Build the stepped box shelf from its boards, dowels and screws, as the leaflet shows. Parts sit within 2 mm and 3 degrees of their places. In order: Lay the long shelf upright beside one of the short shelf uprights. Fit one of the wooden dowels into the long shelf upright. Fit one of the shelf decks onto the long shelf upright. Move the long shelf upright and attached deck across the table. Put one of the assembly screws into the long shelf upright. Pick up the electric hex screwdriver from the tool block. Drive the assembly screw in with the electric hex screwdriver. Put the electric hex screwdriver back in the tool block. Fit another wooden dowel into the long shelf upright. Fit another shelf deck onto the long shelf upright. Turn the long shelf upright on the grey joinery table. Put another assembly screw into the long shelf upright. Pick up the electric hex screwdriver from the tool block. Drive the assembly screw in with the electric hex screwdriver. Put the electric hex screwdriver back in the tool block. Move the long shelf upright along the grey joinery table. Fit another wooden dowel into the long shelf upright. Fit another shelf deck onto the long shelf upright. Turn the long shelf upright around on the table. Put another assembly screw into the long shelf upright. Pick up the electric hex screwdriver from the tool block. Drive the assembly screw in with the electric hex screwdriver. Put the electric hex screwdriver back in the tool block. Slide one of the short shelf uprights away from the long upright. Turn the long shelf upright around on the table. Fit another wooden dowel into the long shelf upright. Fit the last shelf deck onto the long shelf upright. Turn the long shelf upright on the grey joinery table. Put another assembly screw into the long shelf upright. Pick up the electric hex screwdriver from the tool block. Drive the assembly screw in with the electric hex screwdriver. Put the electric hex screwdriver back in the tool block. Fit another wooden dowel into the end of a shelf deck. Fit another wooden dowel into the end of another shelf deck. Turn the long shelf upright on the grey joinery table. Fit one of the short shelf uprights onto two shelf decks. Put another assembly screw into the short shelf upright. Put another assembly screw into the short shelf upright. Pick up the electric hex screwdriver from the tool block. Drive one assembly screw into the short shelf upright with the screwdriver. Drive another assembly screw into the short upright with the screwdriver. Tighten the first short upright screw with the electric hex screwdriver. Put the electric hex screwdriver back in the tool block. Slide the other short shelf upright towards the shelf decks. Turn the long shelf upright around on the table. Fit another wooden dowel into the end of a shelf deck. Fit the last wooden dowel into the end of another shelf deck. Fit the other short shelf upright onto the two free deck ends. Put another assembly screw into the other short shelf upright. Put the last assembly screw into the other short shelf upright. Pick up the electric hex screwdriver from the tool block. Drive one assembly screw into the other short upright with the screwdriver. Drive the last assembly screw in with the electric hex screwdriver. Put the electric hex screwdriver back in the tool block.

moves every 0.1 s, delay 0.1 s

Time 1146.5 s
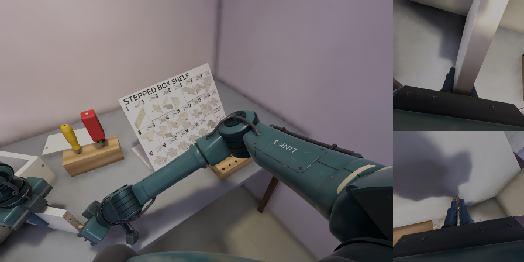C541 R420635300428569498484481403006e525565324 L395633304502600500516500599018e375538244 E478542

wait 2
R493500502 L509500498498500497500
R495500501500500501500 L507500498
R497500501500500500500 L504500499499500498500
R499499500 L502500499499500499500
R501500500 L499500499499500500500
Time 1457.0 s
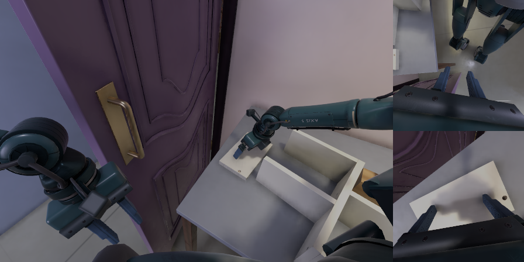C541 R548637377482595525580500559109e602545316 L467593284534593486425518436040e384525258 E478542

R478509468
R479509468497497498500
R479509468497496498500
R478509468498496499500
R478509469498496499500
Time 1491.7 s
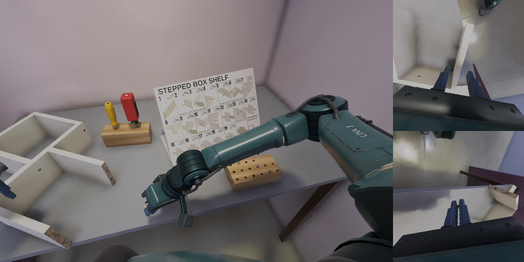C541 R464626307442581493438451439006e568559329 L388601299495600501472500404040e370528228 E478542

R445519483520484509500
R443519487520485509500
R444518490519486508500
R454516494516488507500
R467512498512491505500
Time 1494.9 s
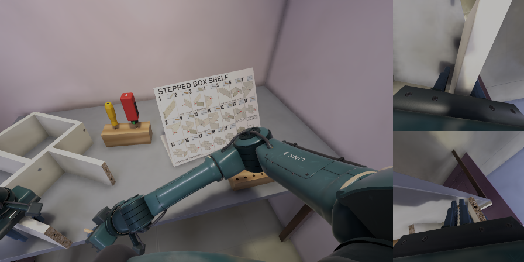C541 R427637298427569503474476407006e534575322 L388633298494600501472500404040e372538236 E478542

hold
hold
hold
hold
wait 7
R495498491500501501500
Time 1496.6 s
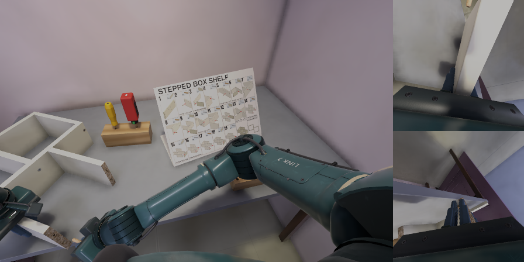C541 R422635290427568504473476407006e529579318 L388633298494600502472500404018e372538236 E478542

R490499501
R491500502
R495500502
hold
hold
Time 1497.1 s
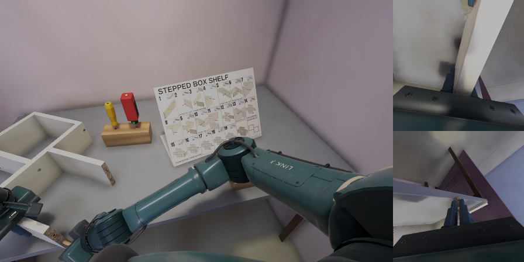C541 R418635289427568504472476407006e525578317 L388633298494600502472500404018e372538236 E478542

R498500501 L501500499500501499500
R495500502 L503500499
R494500502500500501500 L504500499499501498500
R493500503 L506500498
R492500503500501501500 L507500498499501497500
R491500503 L509500497
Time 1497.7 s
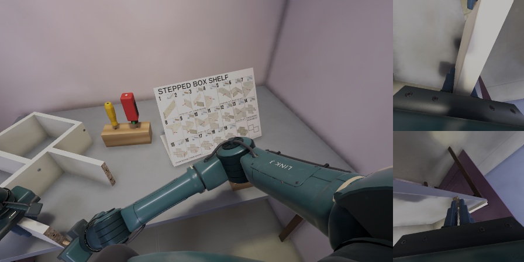C541 R416635289427568504473476407006e524578317 L388633298494600502472500404018e372539236 E478542

R490500504 L510500497499501496500
R489500504 L511500497
R490500504 L512500497
hold
hold
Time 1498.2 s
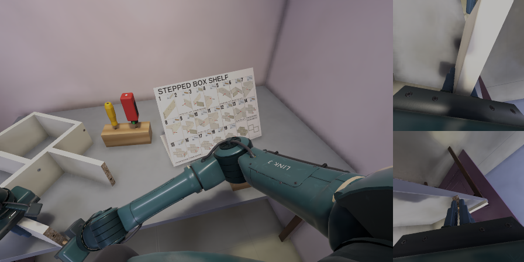C541 R415635290427568504472475407006e523577316 L388633298494600502472500404018e372539236 E478542

R493500503 L509500497
R495500502 L507500498499500497500
R497500502 L505500499499500498500
R499500501 L502500500500500499500
R501500500500500500500 L500500500500500500500
R503500500 L497500501
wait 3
R502500500 L499500500
R501500500500500500510 L500500500
R501500500500500500509
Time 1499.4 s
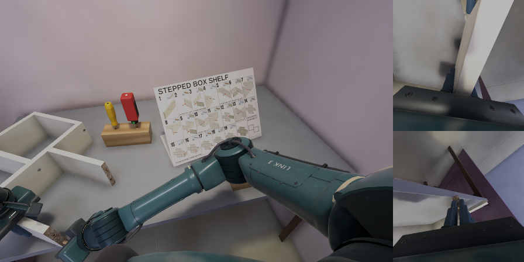C541 R415635290426568504472476407006e523578316 L388633298494600502472500404018e372539236 E478542

hold
R500500500
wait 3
R504500499
R508500498
R510500497
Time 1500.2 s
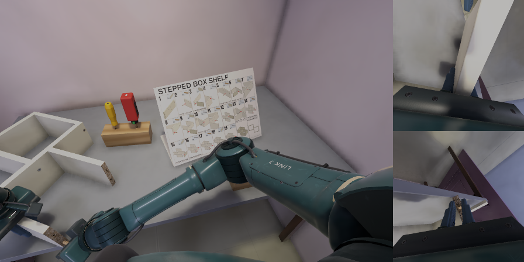C541 R417634290426568504472476407015e524578317 L388633298494600502472500404018e372539236 E478542

R509500497
R505500498
hold
hold
R500500500500500500485
hold
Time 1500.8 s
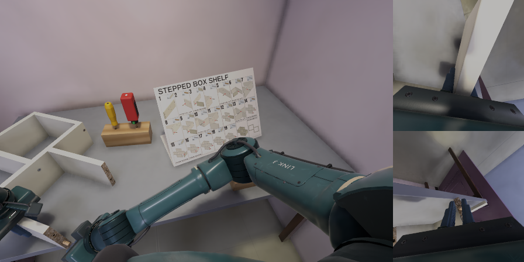C541 R419634289426568504472476407015e527579317 L388633298494600502472500404018e372539236 E478542

hold
hold
hold
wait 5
R498500501
R495500502 L501500500
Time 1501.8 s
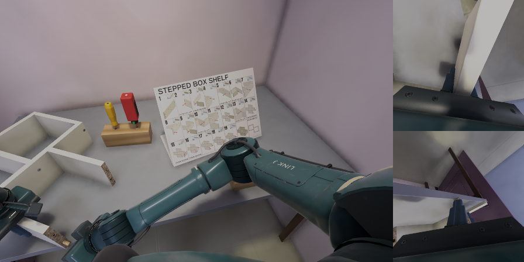C541 R420634289426568504472476407000e527579317 L388633298494600502472500404018e372539236 E478542

R493500502 L502500499500500499500
R494500502 L504500499
R494500502 L506500498499500498500
R491500503501500501500 L508500498499501497500
R489500504 L510500497
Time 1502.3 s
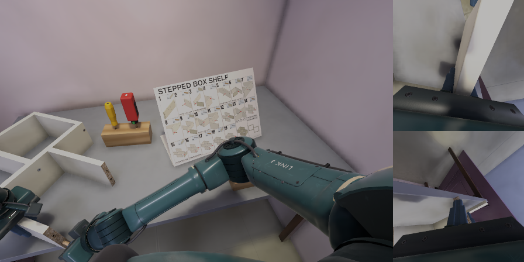C541 R418635289427568504472476407000e525578317 L388633298494600502472500404018e372539236 E478542

R487500505 L512500497499500496500
hold
R489500505501501502500
L513500497
hold
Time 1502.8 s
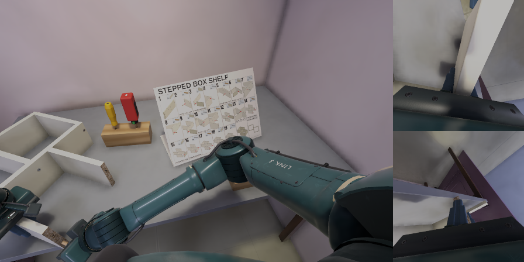C541 R417635289427568504473476407000e524578317 L387633298494600502471500404018e372539236 E478542

hold
R489500505 L514500497
R488500505 L516500496499500495500
R487500505 L517500496
R487500506 L518500495498500494500
R487500506501501503500 L520500495
R486500506 L521500495
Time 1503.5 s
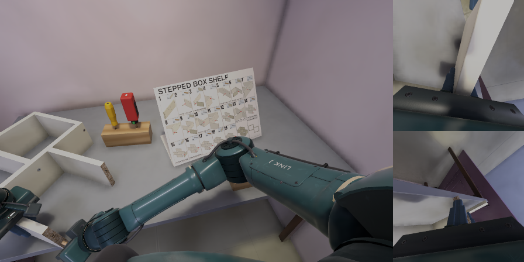C541 R416635289427568504472476407000e523578317 L387633298494600502472500404018e372539235 E478542

L521500495498501494500
hold
hold
R492500504501501501500 L516500496499501496500
R496500503 L511500497499500497500
R500500501500500500500 L506500499500500499500
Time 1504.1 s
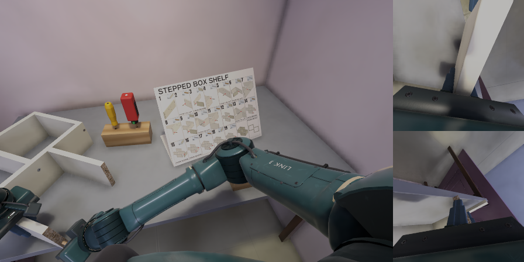C541 R416634289426567504472475407000e524578316 L388633298495600502472500404018e372539235 E478542

R503500500500499500523 L501500500500501500522
R503500499
L499500500
L499500500500500500500
hold
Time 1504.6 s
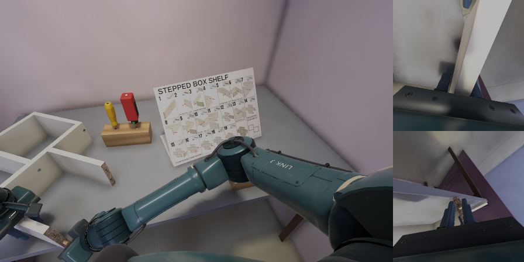C541 R417634289427568504473476407017e525578317 L388633298494600502471500404032e372539236 E478542

hold
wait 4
R501500500 L500498500
R507497498 L500489500
R515493496 L500477500
R518486495 L501465501
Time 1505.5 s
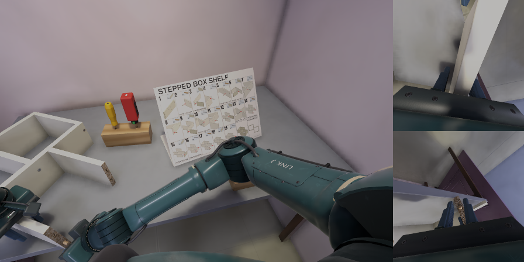C541 R419634289427568504473476407023e526578317 L388631298494600502471500404040e372538235 E478542

R516480495 L500457500e498480489
R513480496 L500455500
R510484497 L500457500
R505492498 L500466500
R501498500 L499476500
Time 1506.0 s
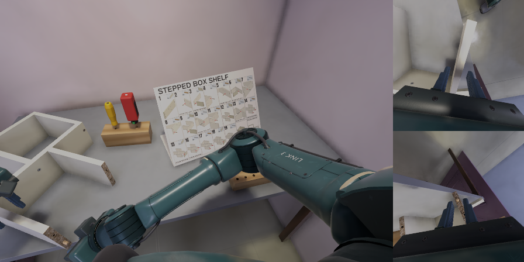C541 R426626287426568504473476407023e532575322 L388611298494600502471500404040e370529229 E478542

L500488500
L500496500
hold
hold
R515498506495504498500 L500500500
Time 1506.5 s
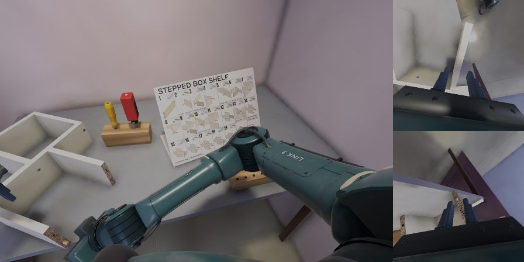C541 R427624287427568504473476407023e532575322 L388602298494600502471500404040e370528228 E478542

R531496513489509495500
R544494520485512493500
R552494523483514492500e548482513
R556495524481515492500
R556495524480515491500
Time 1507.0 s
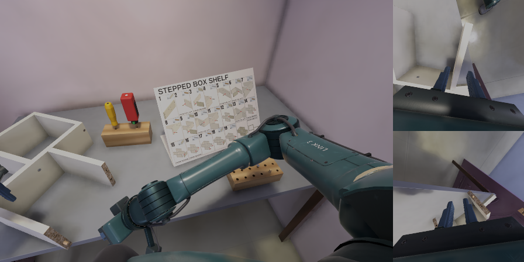C541 R447623296435576500452459422023e548571327 L388602298495600502471500404040e370528228 E478542

R557496524480515491500
R556495524481516491500
R557496523481516491500
R557496523481515491500
R556497523481515491500
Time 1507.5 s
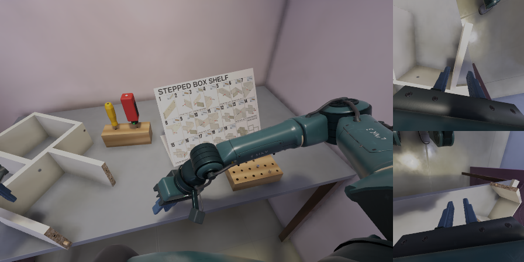C541 R478620309446584489427447457023e578559327 L388603298495600502471500404040e370528228 E478542

R556497524480515491500
R557497524480516491500
R557498524481516491500
R556498523481515491500
R556499523480515490500
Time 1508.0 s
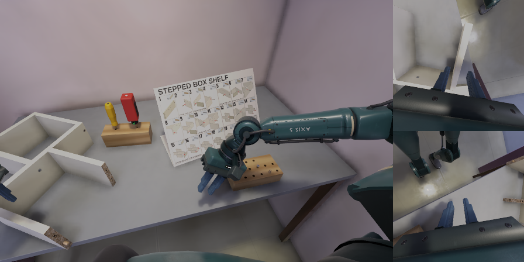C541 R508619322455585473412453499023e601550316 L388603298495600502471500404040e370528228 E478542

R556499523481515490500
R556499523481515491500
R556499523481516491500
R555500524481516491500e503495498
R554500523481515491500
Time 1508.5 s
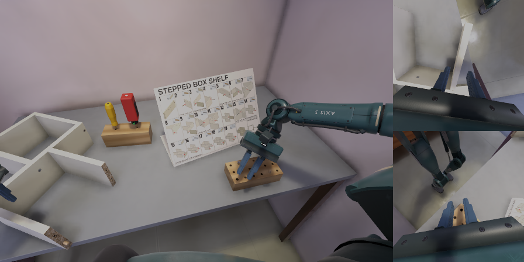C541 R538618335458579455411475539023e609547308 L388603298494600502471500404040e370528228 E478542

R552500523482514491500
R543501518485512492500
R531501513489508494500
R516501507494504497500
R505501502
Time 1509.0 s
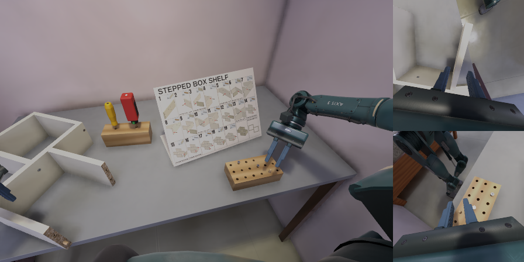C541 R560617345457571444420498560023e607547310 L388602298494600502471500404040e370528228 E478542

hold
hold
hold
hold
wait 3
R501509500
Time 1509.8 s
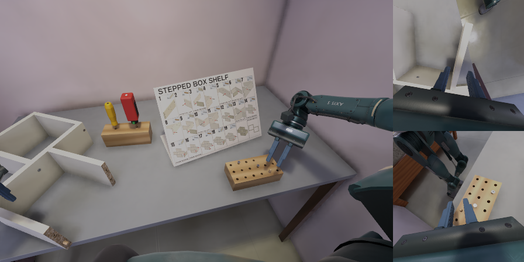C541 R561617345457570444421500561023e607548310 L388602298494600502471500404040e370528228 E478542

R502518500501500500500
R501519499
R501516499
R500513500
R500512500
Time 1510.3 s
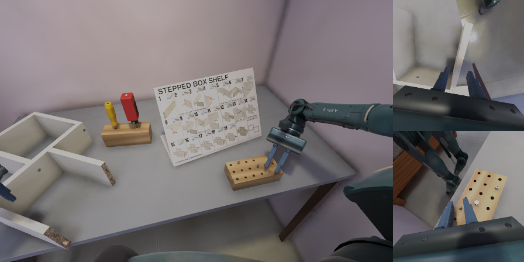C541 R562625345456571444421499561023e605550312 L388602298494600502471500404040e370528228 E478542

R500507500
hold
R500500500
hold
R500500500500500500477
hold
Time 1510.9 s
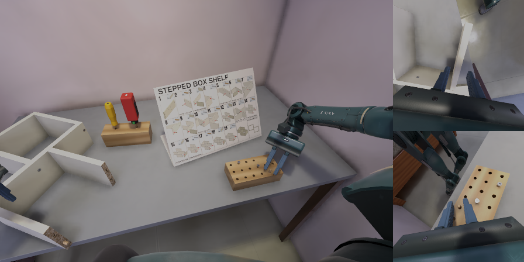C541 R562628345456571444421499561023e604552312 L388602298494600502471500404040e370528228 E478542

hold
hold
hold
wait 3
R500493500
R500485500
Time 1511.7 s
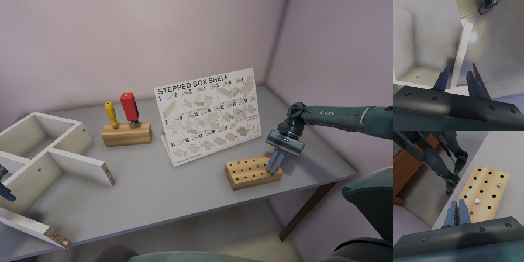C541 R562628345456571444421499561006e604552312 L388602298494600502471500404040e370528228 E478542

R500480501
R500479501
R500480500
R499482500
R499489500
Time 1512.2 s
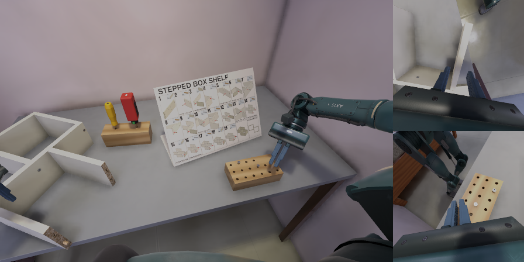C541 R562619345457571445421499561006e607548310 L388602298494600502471500404040e370528228 E478542

hold
hold
hold
R485499498506495502500 L507497513
R468497496513488504500 L514493528
